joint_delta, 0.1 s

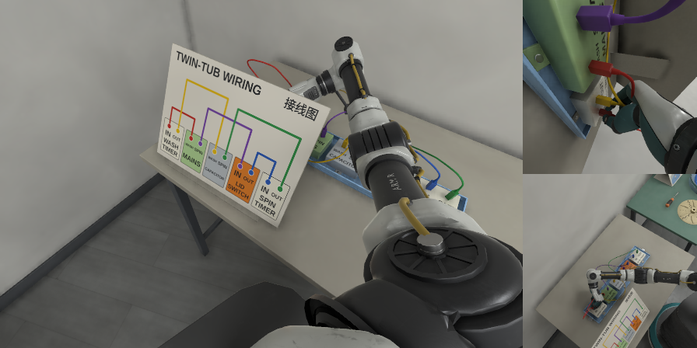R joints 49 45 47 92 -99 -148, 562 -462 63, 75 29 -60, -36 93 -1, 0, tips 14 37 124, 16 58 125, 7 45 63, -10 42 56, -22 42 51. Torso joints 315. Base. Camera 81 -47 557, 49 -36 -80, -56 -83 3

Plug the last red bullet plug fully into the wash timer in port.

R425520585543576556500t506534482i507465480m500500500r500500500l501500500 B500500500
